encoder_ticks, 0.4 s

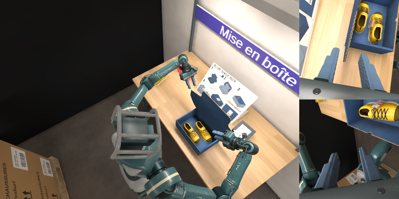R joints 59 38 -35 85 -66 98 34, 473 -138 296, -23 79 -56, 8 -56 -82, 34. L joints 75 37 -41 65 -86 104 -60, 570 229 311, 3 -58 -81, -100 -3 -1, 34. Torso joints 423. Base. Camera 27 -309 1352, 19 49 -85, 86 -50 -10
2716,2475,1647,3012,1293,3161,2437,34,2902,2465,1577,2790,1068,3226,1360,34,423,0,0,2048

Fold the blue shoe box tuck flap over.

2822,2474,1614,2885,1345,3170,2801,34,2902,2465,1577,2790,1069,3226,1360,34,423,0,0,2048
